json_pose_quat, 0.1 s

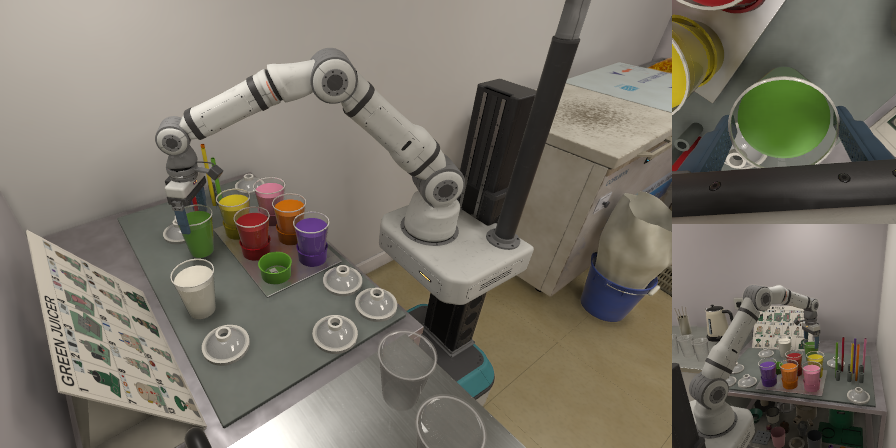R 647 -254 144, 0 0 -100, 67 74 0, 90. Base. Camera 803 656 757, -43 -68 -59, -84 54 1
{"arm": {"position": [0.647, -0.254, 0.144], "rotation": [0.001, -0.357, -0.934, 0.000], "gripper": 0.090}, "base": [0.000, 0.000, 0.000]}

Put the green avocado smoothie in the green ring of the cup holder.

{"arm": {"position": [0.634, -0.214, 0.182], "rotation": [-0.001, -0.357, -0.934, 0.000], "gripper": 0.087}}
